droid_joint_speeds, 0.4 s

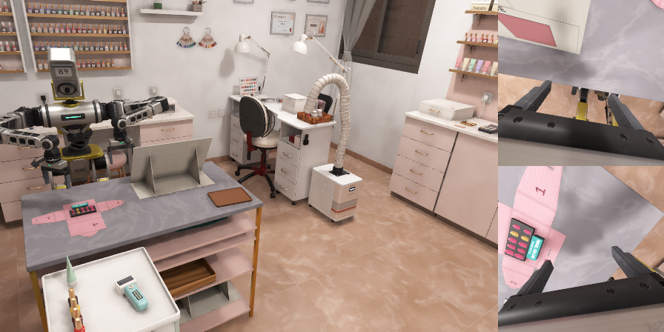R joints 95 33 -98 95 -86 84 -73, 465 -127 98, -1 0 -100, -72 -70 0, 110. L joints 111 54 -111 126 -82 80 -111, 349 196 123, 0 0 -100, 1 -100 0, 106. Torso joints 362. Base. Camera 2180 -104 898, -78 47 -41, 49 87 6

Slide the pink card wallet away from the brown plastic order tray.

[-0.13, -0.49, -0.06, -1.30, 0.07, -0.06, 0.44, 0.00, 0.00, 0.00, 0.00, 0.00, 0.00, 0.00, 0.00, 0.04, 0.000, 0.000, 0.000, 0.000]
